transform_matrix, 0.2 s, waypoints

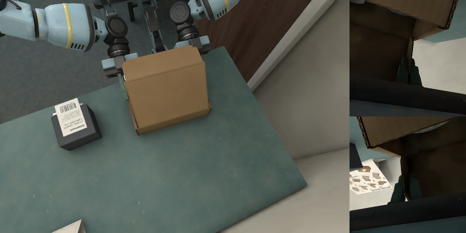R 583 -116 132, 95 -3 -31, 5 100 5, 11. L 584 124 134, 95 3 -31, -4 100 -4, 2. Base. Camera 883 -95 738, -30 14 -94, 31 95 5
right matrix: -0.304 0.050 0.951 0.583 0.059 0.998 -0.033 -0.116 -0.951 0.046 -0.306 0.132; gripper: 0.011
left matrix: -0.307 -0.043 0.951 0.584 -0.056 0.998 0.027 0.124 -0.950 -0.045 -0.309 0.134; gripper: 0.002
base: 0.000 0.000 0.000

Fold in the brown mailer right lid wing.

right matrix: -0.313 0.050 0.948 0.584 0.062 0.998 -0.032 -0.116 -0.948 0.048 -0.315 0.132; gripper: 0.024
left matrix: -0.320 -0.041 0.947 0.584 -0.057 0.998 0.024 0.123 -0.946 -0.047 -0.321 0.133; gripper: 0.000
